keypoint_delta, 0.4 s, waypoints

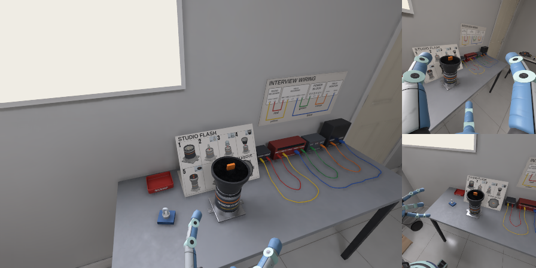R 57 356 174, 47 10 88, 80 36 -47, 142, tips 0 -82 147, 71 41 147, -71 41 147. Base. Camera 748, 0 54 84, 100 0 0

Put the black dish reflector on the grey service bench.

R500500500 B511553501
